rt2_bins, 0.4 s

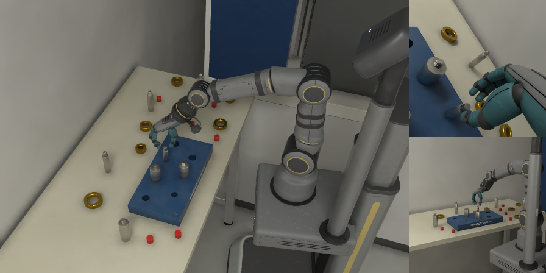R 475 13 109, 0 0 -100, 99 12 0, 25, tips 13 20 105, 20 58 105, 5 58 105. Base. Camera 254 1010 1118, 7 -72 -69, -99 -12 2

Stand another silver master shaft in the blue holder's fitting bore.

0 181 139 158 128 128 127 157 128 128 128 128 128 128 128 128 128 128 128 128
